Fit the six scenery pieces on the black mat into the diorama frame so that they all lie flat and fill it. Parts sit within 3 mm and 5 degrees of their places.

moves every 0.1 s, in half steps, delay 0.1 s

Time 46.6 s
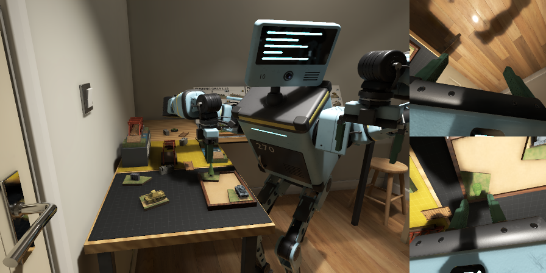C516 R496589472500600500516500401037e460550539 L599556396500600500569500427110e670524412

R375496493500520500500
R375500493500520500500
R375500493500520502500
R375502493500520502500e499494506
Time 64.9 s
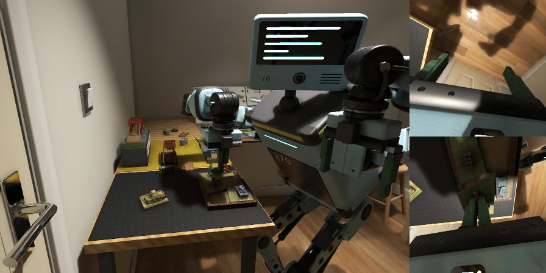C516 R510585435499600500598501521005e487543508 L566556356501600500541500409110e639524348

B507518480
B505514485
B503509490
B501504496
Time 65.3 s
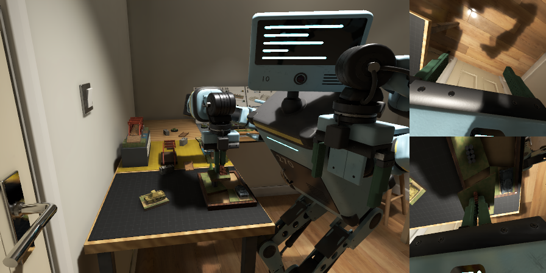C516 R508585433499600500599501516005e489543507 L561556351501600500536500407110e633524339

hold
hold
hold
R500500498
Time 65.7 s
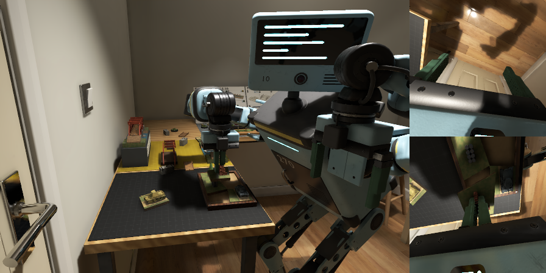C516 R508585433499600500599501516005e489543507 L561556352501600500536500407110e633524339

hold
hold
hold
R500518502
R500538502
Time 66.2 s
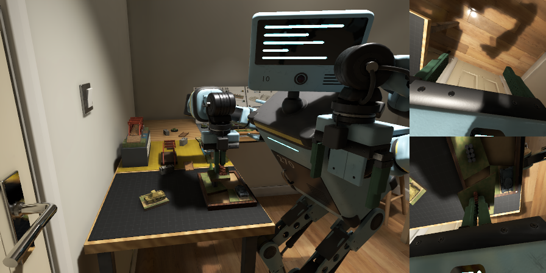C516 R509586433499600500599501516005e489544507 L561556351501600500536500407110e633524339

R500560502
R502568502500502498500
R502560502
R500540500
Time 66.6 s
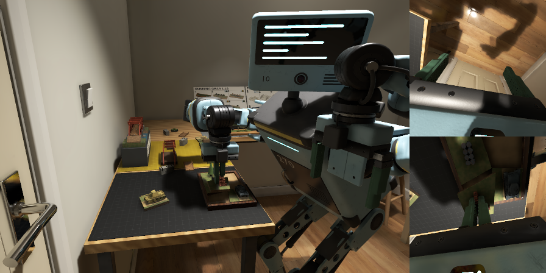C516 R509598434500600500599500515005e487552507 L561556351501600500536500407110e633524339

R498518500
hold
R500500500
hold
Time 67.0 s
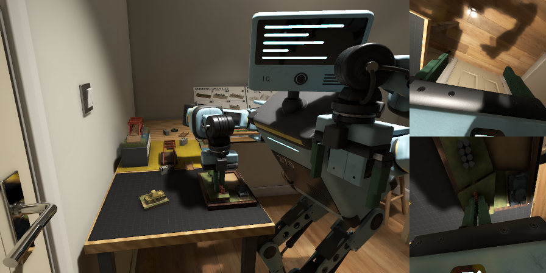C516 R509602434500600500599500515005e487553507 L561556351501600500536500407110e633524339

hold
R500502502500498500500
R502506502
R502510500
R500512500
R500512500e500498502
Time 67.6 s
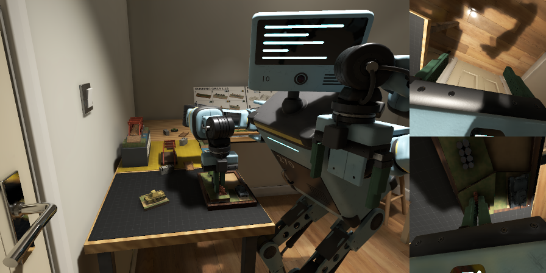C516 R509604434500600500599500516005e487555507 L561556351501600500536500407110e633524339

R500510500
R500506500
R500506498
R498506498
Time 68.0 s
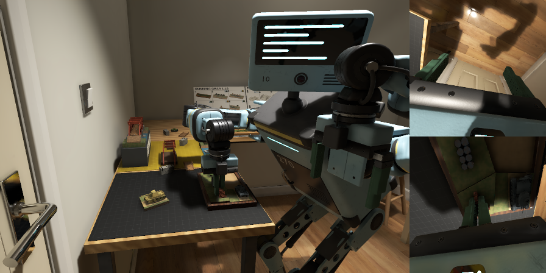C516 R509606434500600500599500516005e487554507 L561556351501600500536500407110e633524339

R498504500
R500502500
hold
hold
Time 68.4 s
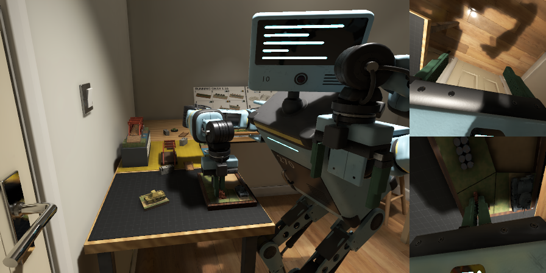C516 R509606434500600500599500516005e487555507 L561556351501600500536500407110e633524339

R500502500500500500514
R500502500500500500512
hold
hold
R500492500
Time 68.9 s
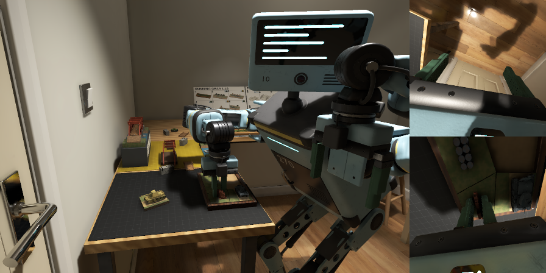C516 R509607434500600500599500516017e487555508 L561556351501600500536500407110e633524339

R500470500
R499444506500504500500
R498424522500516500500
R496422544500532500516
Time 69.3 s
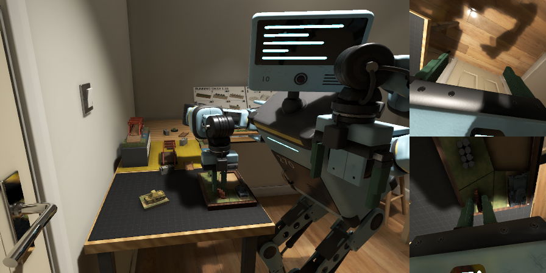C516 R508596436500600500599500511017e487550509 L561556351501600500536500407110e633524339

R495448570500552500500e496464564
R493478590502566498500e493476588
R491494600502572498500
R491500600500574498500
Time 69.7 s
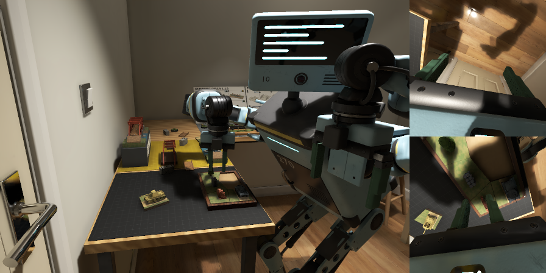C516 R507588454500600500594500466033e486544527 L561556351501600500536500407110e633525339

R491502600500574500500
R491502598502574500500
R491502598502572498500e523494604
R491500598500572498500
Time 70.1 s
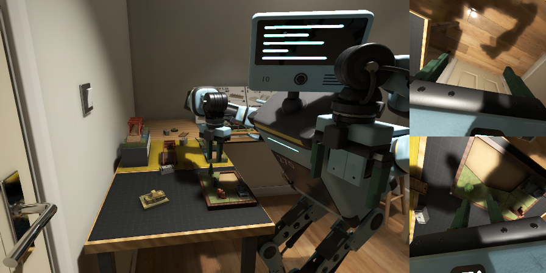C516 R505589475499600500562500422033e489544550 L561556351501600500536500407110e633525339

R491500600500574498500
R491500600500574498500
R491500598502574500500
R491500598502572500500
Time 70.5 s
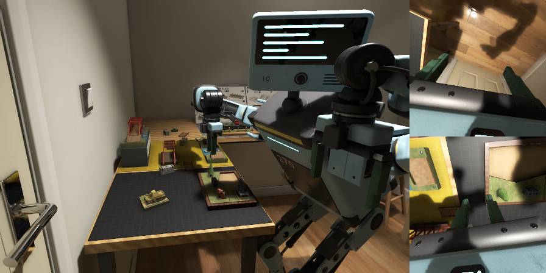C516 R504588494500600499518499402033e499546573 L561556351501600500536500407110e633524339

R491500598500572498500
R491500598500572498500
R491500598502572500500
R491500598502574500500
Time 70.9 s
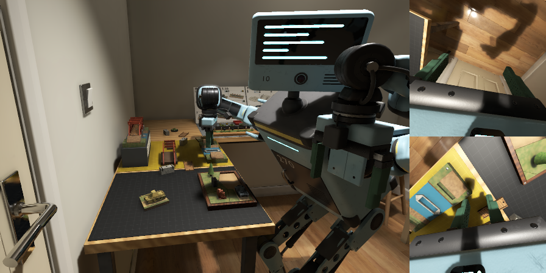C516 R502588518500600500457500410033e515553592 L561556351501600500536500407110e633524339

R490500598500574500500
R490500598500572500500
R491500598502572500500
R491500598502572498500
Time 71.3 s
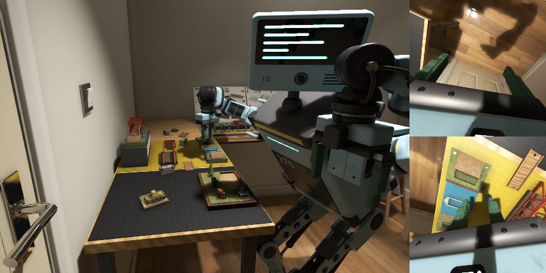C516 R501589537500600499420500440033e533561604 L561556351501600500536500407110e633524339

R490500598500572500500
R491500598500572500500
R491500600500572500500e576504520 Le502500500
R489500600500574500500e577484515
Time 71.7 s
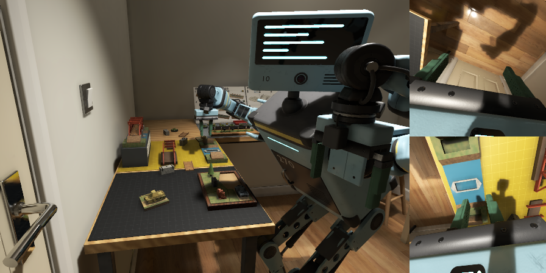C516 R499589562500600499400500498033e551565610 L561556351501600500536500407110e633524339

R491500598502574500500e570470509
R491500598502572500500e566464506
R490500598500572500500e559452501
R490500598500572500500e551444498
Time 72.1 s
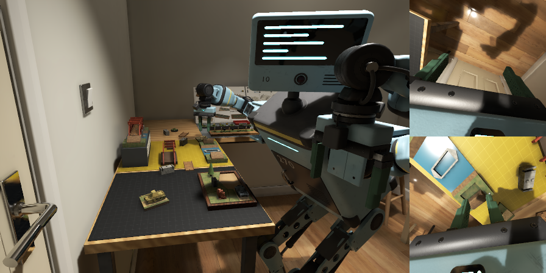C516 R497589583500600499414501551033e565557611 L561556351501600500536500407110e633524339

R492500596500572500500e542438492
R491504590500568500500e530440490
R492510572502554500500e516464493
R495514548502534502500
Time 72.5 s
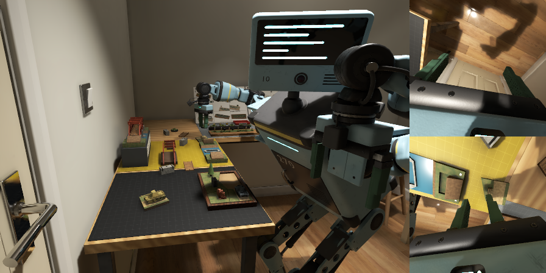C516 R496589601501600499446501584033e572546609 L561556351501600500536500407110e633524339

R497510524500516502500
R499504506500504500500
hold
hold
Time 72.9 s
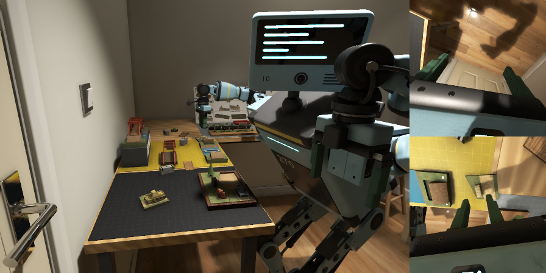C516 R496591605500600500455500589033e572546609 L561556351501600500536500407110e633524339

hold
R502520500500500500500
R504540503
R505556505500502500500
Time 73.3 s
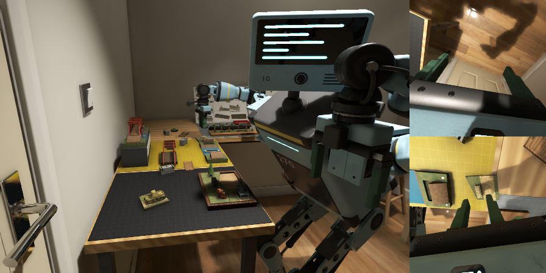C516 R496595606500600500455500589033e573546609 L561556351501600500536500407110e633524339

R505564505
R504560503
R502546502e502512502
R502524500
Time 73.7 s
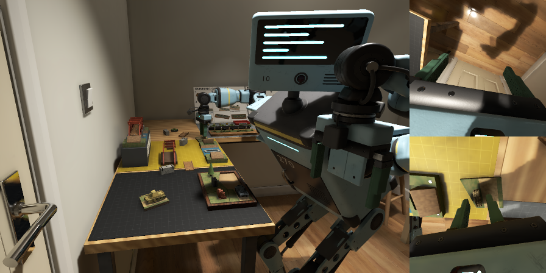C516 R497607606500600500456500590033e574547609 L561556351501600500536500407110e633524339

hold
R500500500
R500500500500500500467
hold
hold
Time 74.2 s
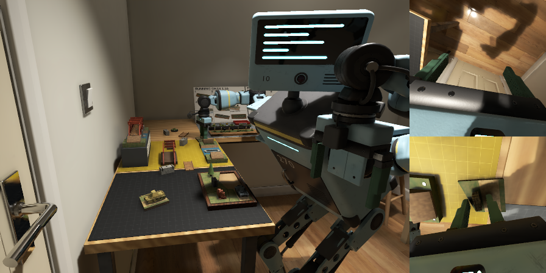C516 R497608606500600500456500590033e574548610 L561556351501600500536500407110e633524339

hold
hold
hold
hold
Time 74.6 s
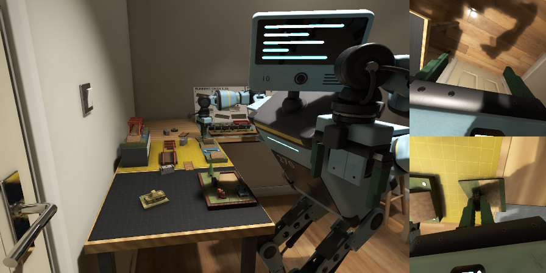C516 R497608606500600500456500590011e574548610 L561556351501600500536500407110e633524339

hold
R500476500
R500448500
R500424498500498500500
R500412492500492500500
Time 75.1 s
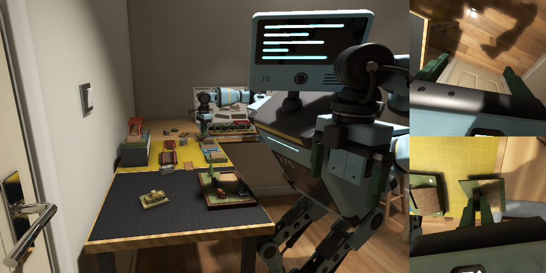C516 R497598606500600500455500589011e574546609 L561556351501600500536500407110e633524339

R500420465500472500500
R500438437500450500500e484486497
R499466420500436500500e480490498
R500490414500430500500
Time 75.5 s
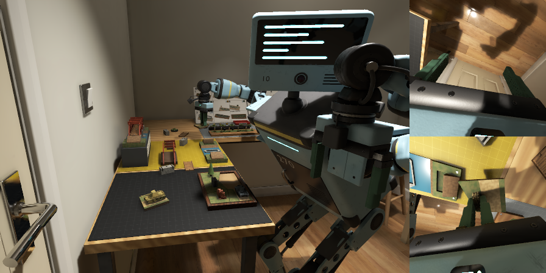C516 R497585592500600500424500565011e571544609 L561556351501600500536500407110e633524339

R500500414500428500500
R500500414500428500500
R500500413500428500500e455522504
R500500414500428500500e447526502
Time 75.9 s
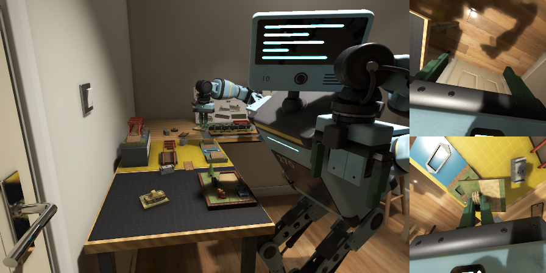C516 R497585576500600500403500523011e564547609 L561556351501600500536500407110e633524339

R500500414500428500500e437526498
R500500414500430500500e432526495
R500500414500430500500e423528489
R502500415498428498500e416534484
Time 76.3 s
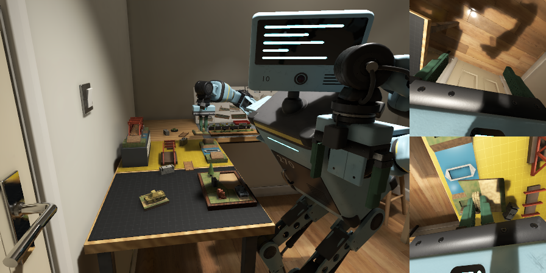C516 R496585555500600500407500463011e549552608 L561556351501600500536500407110e633524339

R506500414498428500500
R508500416500430500500
R508500416500430500500
R510500416500430500500e400536446
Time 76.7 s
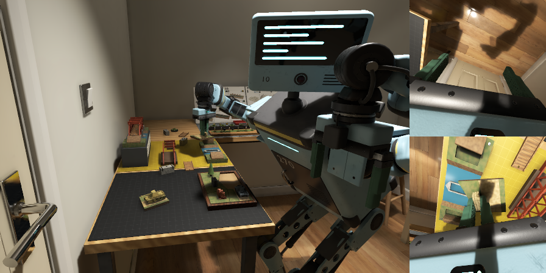C516 R498585536500600500440500420011e528562601 L561556351501600500536500407110e633524339

R512500415500428500500e409522442
R514500415500428500500e416510437
R516500417500428500500e423504432
R518500416500428500500e430494432
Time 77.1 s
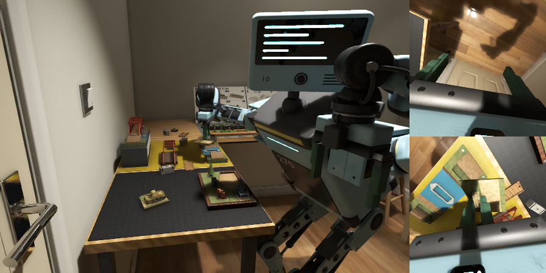C516 R500585520500600501484500401011e509565588 L561556351501600500536500407110e633524339

R520500416498430500500e441480434
R522500417498430500500e450466433
R524500419500430500500e454462432
R526500417500428500500e459454429
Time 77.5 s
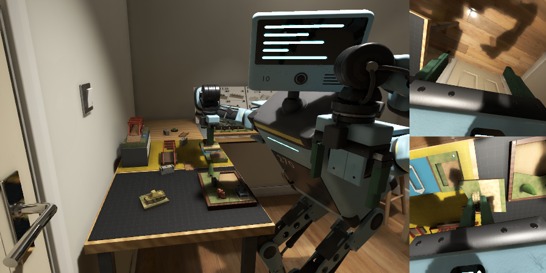C516 R505585502500600501537501407011e497559572 L561556351501600500536500407110e633524339

R526498417498428500500e466450430
R527498420498430500500e471454425 Le500500500
R527500420498430500500e473466416
R528500418500428500500e471484409
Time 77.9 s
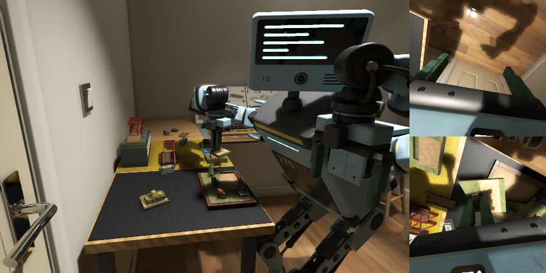C516 R511585482500600501583500445011e490549555 L561556351501600500536500407110e633524339

R526500417500428500500e476492404
R526502419498428500500e487484408
R527508420498430500500e491484417
R527518424498432500500e496494416
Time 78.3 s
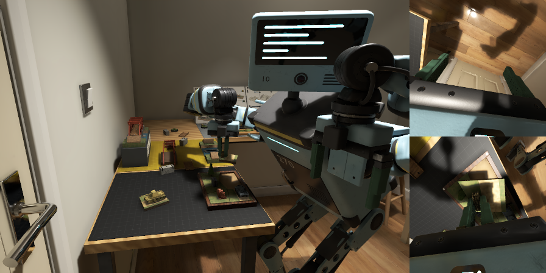C516 R516586466500600501599500489011e486546535 L561556351501600500536500407110e633524339

R519546443500450502500e494524436 Le498500500
R511572465498470500500e493544464
R505570485498486500500
R501552496
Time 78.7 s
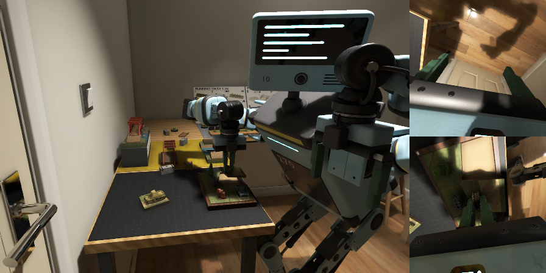C516 R519599457500600500599500516011e484553525 L560556351501600500536500407110e633524339

R500526500
hold
hold
R500500500
R501500496
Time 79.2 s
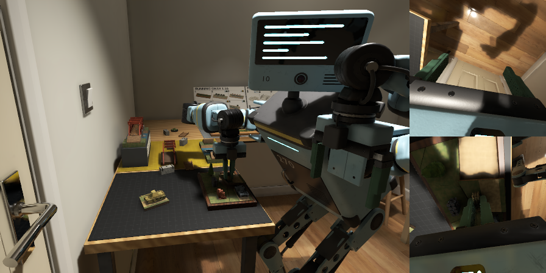C516 R519602457500600500599500516011e484555525 L561556351501600500536500407110e633524339

R500502492
R498504489
R498504489
R500502488
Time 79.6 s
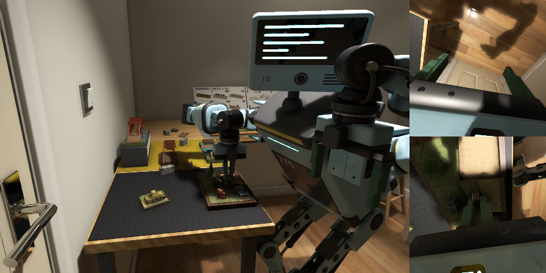C516 R519602455500600500599500516011e484555523 L561556351501600500536500407110e633524339

R500502490
R499506494
R500510498
R500510500
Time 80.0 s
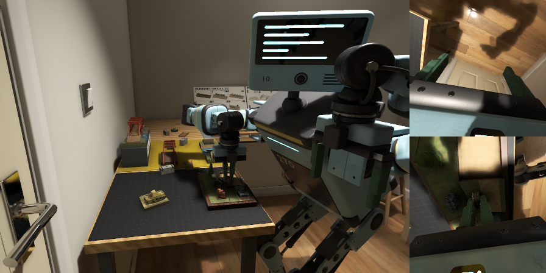C516 R518604453500600500599500516011e484556522 L561556351501600500536500407110e633524339

R500510500
R500508500
R502506500
R502506500
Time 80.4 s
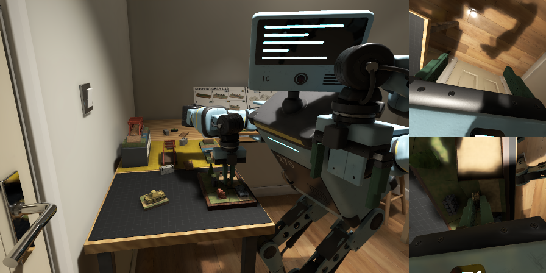C516 R519606453500600500599500516011e484557522 L561556351501600500536500407110e633524339

hold
hold
R500502500500500498515
R500502500500500498512
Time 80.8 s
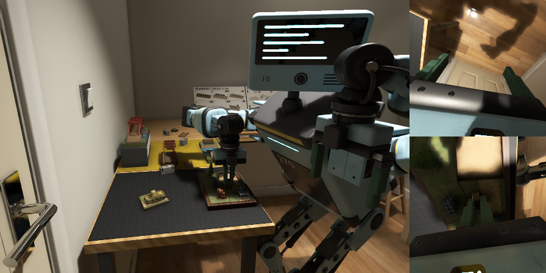C516 R519606453500600500599500516017e484558522 L561556351501600500536500407110e633524339

R500502500500500500500
hold
hold
R500482500
